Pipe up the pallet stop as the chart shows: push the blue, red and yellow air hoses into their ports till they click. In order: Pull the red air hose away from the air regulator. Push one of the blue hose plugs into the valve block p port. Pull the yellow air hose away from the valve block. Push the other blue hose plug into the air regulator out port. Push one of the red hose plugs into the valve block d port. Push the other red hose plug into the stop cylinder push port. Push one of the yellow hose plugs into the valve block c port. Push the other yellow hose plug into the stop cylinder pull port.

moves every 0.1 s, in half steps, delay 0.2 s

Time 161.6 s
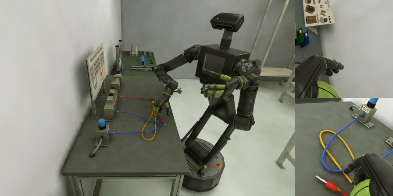C529 R536664481516595474412501452049t515503624i515591625m506543574r490540566l478539559e534624582 L569571421406488532534475591096t515512623i521394624m504394625r487393622l472396602e643643444

R514512489507512499500e506502465
R504520492504508499500
R491518492
R483510488
R480504488
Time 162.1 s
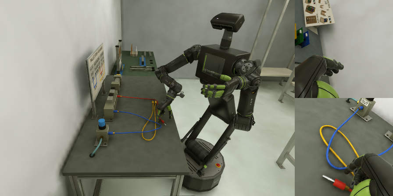C529 R538668478514597478408505460049t515503624i515591625m506543574r490540566l478539559e536625574 L569571421406488532534475591096t515512623i521394624m504394625r487393622l472396602e643643444

R481500489500500500500
R487498493
R492500496i500503500
R496500498
hold
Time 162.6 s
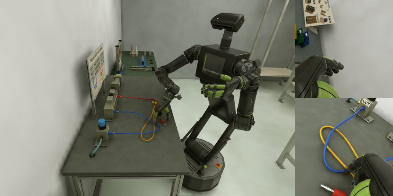C529 R534669474515597478408505460048t515503624i515588626m506543574r490540566l478539559e536624572 L569571421406488532534475591096t515512623i521394624m504394625r487393622l472396602e643643444

Ri500504499
Ri500504499
R500498503t501501499i500500496
R501498504t502508493i501490483
R502498506t501512484i501489483
R505498509500500503500t500511484i501490487
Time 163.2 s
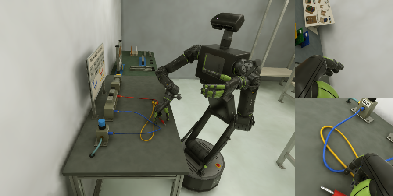C529 R534669474514597478408505460044t516505623i515585621m506543574r490540566l478539559e536624572 L569571421406488532534475591096t515512623i521394624m504394625r487393622l472396602e643643444

R507498512498498504500t500509488i501490496
R510500513496498505500t501510495i501490499
R509500511496498505500t501507499i501495500
R505500509t500503500i500496500
R502498506i500498500
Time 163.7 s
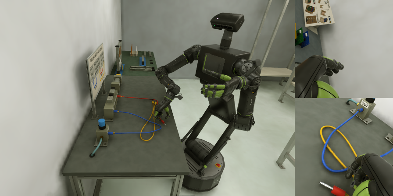C529 R535669477511597477409501459018t517523607i517569608m506543574r490540566l478539559e536625574 L569571421406488532534475591096t515512623i521394624m504394625r487393622l472396602e643643444

R501500504t500500499
R501506504t500503500
R502512503t500501499i500498499
R501516502t500504499i501495498m500500498r500501498l500500499
R501520502t500501499i500498499m500500499r500501500l501500500
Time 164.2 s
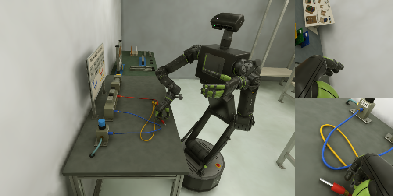C529 R536671477511597477409500459015t517525607i517567608m506543574r490540566l478539559e536626575 L569571421406488532534475591096t515512623i521394624m504394625r487393622l472396602e643643444

R501520504t501505499i501496499m500500498r500501498l501500499
R501514504t500501501i499503502m500500501r500500501l500500501
R500508503i499503501
Rl500500501
hold
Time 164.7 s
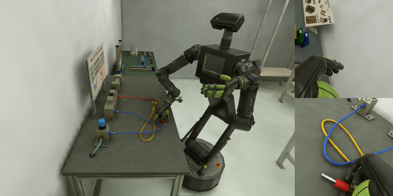C529 R536675477511597477409500459011t517528606i517565607m506543573r490540566l479539559e537628575 L569571421406488532534475591096t515512623i521394624m504394625r487393622l472396602e643643444

Rt501498500
Rt501498501
Rt501504501i501496501
R502498503t500504501
Ri500495500e496494498
Rt500503500i500495500
Ri500495500
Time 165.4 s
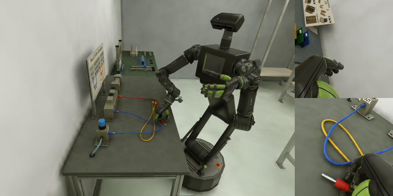C529 R536675477511597477409500459007t518531607i518563608m506543574r490540566l479539560e537628575 L569571421406488532534475591096t515512623i521394624m504394625r487393622l472396602e643643444

Rt500502500i501495500
Rt500499500i500499500
Rt501507496i502492495m500500499r500500499l500500499
Rt502516491i503485490m500500497r500500497l500500497
R501498502t502522487i504480486l501500497
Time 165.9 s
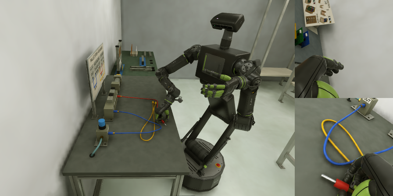C529 R536675477511597477409500459004t518532606i518559608m506543574r490540566l479539560e537627575 L569571421406488532534475591096t515512623i521394624m504394625r487393622l472396602e643643444

Rt502518490i503483489m500500497r500500497
Rt502515493i503485492m500500497r500500497l501501497
Rt501510496i501488495m500500497
R500494503t501508497i502490496m500500497r500500497
R501486504499500498500i502490495m500500497r500500497l500500498
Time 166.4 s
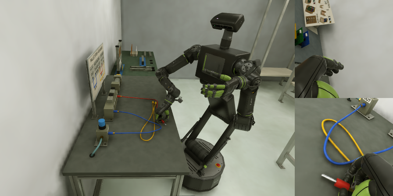C529 R536675477511597477409500459001t518534605i518558608m507543569r490540561l479540555e537627575 L569571421406488532534475591096t515512623i521394624m504394625r487393622l472396602e643643444

R503476508498502497500t501509496i502489494m500500497l500500498
R506462521497504492500m500500497r500501497l500500498
R509450538499506488500
R506450563499510483500t501510495i502488493m500501498r499501498l500501499
R504456583500512477500t501513493i503486491r499501499l500501499e484478568
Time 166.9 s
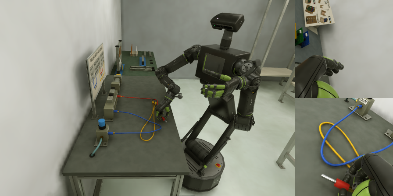C529 R537668481515596475408505462001t518534606i518558608m507543564r491541557l479540552e535625579 L569571421406488532534475591096t515512623i521394624m504394625r487393622l472396602e643643444

R501466596502516473500t502515492i504484489e487476581
R499474600502518470500t502517491i504482488m500501499r500502499l500501499
R500480601502522470500t503519489i505481486
R497482604502524473500t503521488i505479485
R494486603498526478500
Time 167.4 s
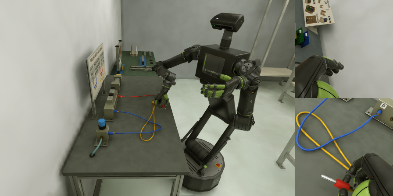C529 R537659506533590472407527477002t517535605i518558608m507545563r490543556l478542551e533620602 L569571421406488532534475591096t515512623i521394624m504394625r487393622l472396602e643643444

R491488603498528484500
R490488601499530488500
R489490603498532491500t503517491i504482488
R487492601498534494500t503512494i503486491m500501499r500501499l500501499
R485494598498536494500t502508497i502490494
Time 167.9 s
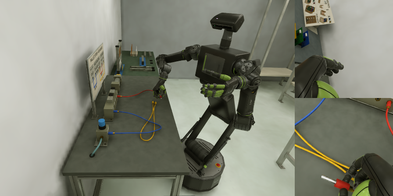C529 R535656533537584460409541501001t517535605i518557608m507545563r490543556l478542551e541611630 L569571421406488532534475591096t515512623i521394624m504394625r487393622l472396602e643643444

R481494593498536494500t502511495i502488492m500500499
R478496588499536496500t501508497i502490494m500499500l500499500
R475496582499538498500i500489493r499499500
R471496576500538500500t503508496
R468496566500536503500m500500501l501500501
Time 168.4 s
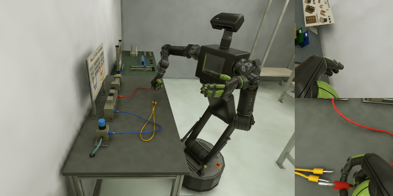C529 R528655557525582448416545531002t516534606i520558608m507545562r490544555l478542550e553591649 L569571422406488532534475591096t515512623i521394624m504394625r487393622l472396602e643643444

R466498557500538503500
R466498547500538503500
R464498538501536504500
R462500532501536504500
R461500528501538504500
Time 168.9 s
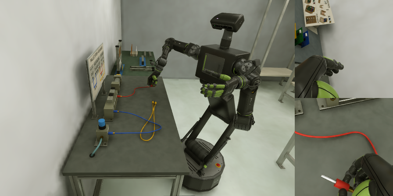C529 R517655572504581442431544557002t518534606i518558608m507545563r489543555l478542551e558582653 L569571422406488532534475591096t515512623i521394624m504394625r487393622l472396602e643643444

R460500524499538506500
R457500523501536507500
R450504521502536506500
R442506520504536505500
R429510520504536505500
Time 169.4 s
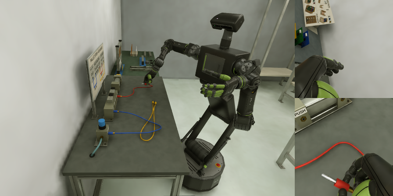C529 R504656578481581445453542578002t518534606i518558608m507545563r489543555l478542551e556587651 L569571422406488532534475591096t515512623i521394624m504394625r487393622l472396602e643643444

R419514517504536505500e467548467
R413518512504534505500t501510495
R414518506505530504500t501513494i503487492
R424518503505522504500t501510495i503489493
R434514500505516504500t501512494i503487492
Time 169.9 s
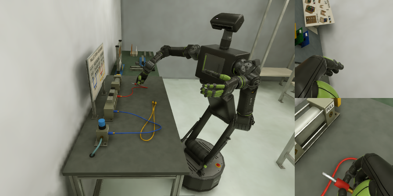C529 R480661582463582457479538590002t519534606i518558608m507545563r489543555l478542551e547600642 L569571422406488532534475591096t515512623i521394624m504394625r487393622l472396602e643643444

R454508500t501515493i503484490
R474504500501504502500t501517491i500482488
R488500501t502519490i504481487
hold
Rt501514493i503486491m500500499r500501499l500500499
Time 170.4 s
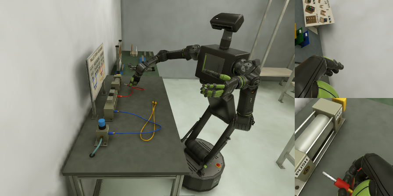C529 R468664583458583462487536592002t519534606i519557607m507545563r489543555l478542551e542606634 L569571422406488532534475591096t515512623i521394624m504394625r487393622l472396602e643643444

Rt500509496i502490494
hold
hold
R503498498r500500501l501500501
hold
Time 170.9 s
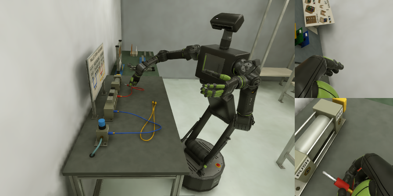C529 R468664583458582462487536592002t519534606i519558608m507545562r490544555l478542550e542606634 L569571422406488532534475591096t515512623i521394624m504394625r487393622l472396602e643643444

hold
hold
R499500498500500497500
R495504496499498493500
R490506497501496484500
R489504499503494478500
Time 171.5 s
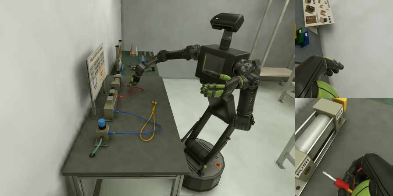C529 R468665582460583462487536592002t519534606i519558608m507545562r490544556l478542551e541607632 L569571422406488532534475591096t515512623i521394624m504394625r487393622l472396602e643643444

R488504497502492473500
R485502497501492472500
R480498498500492474500
R479496499502494480500
R483496501501496489500t500511494i503487492m500500501
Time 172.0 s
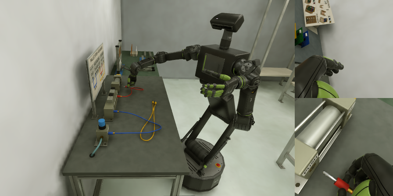C529 R464667581482590461489538592002t519534606i519558608m507545562r490544556l478542551e536609623 L569571422406488532534475591096t515512623i521394624m504394625r487393622l472396602e643643444

R487496500t499511495i502488493
R492496499
R494496499
Rt499509496i502490494
Rt500510495i503488493
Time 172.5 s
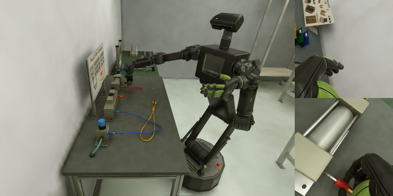C529 R460667581490592461489538592002t519534606i518557608m507545563r490544556l478542551e533608617 L569571422406488532534475591096t515512623i521394624m504394625r487393622l472396602e643643444

Rt500512494i503486491
Rt501515492i503484489
R500496500t500517491i501482488
Rt500519489i503481486
R503496500t501521488i505480485
